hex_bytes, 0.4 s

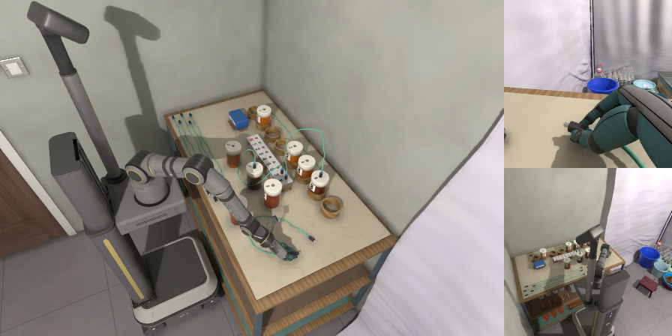R 174 1162 617, 73 66 19, 30 -6 -95, 2, tips 16 30 104, 13 49 106, 6 38 53. Base. Camera 1187, 0 73 68, 100 0 0

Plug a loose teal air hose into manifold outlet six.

AD860660291E6A46D6FFF7EA7668557DE889862800800800800800800
